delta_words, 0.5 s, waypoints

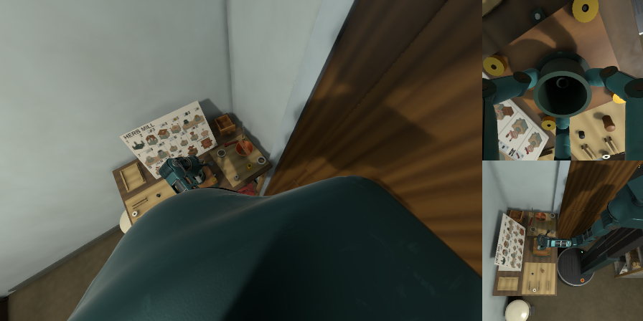R -227 772 303, 0 100 1, -43 1 -90, 57, tips 0 -37 151, 32 18 151, -32 19 151. Base. Camera 1702, 0 89 45, 100 0 0

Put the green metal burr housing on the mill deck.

R down 2 tipnear 1 close 15t500505499i493497498m507496498 B500500501
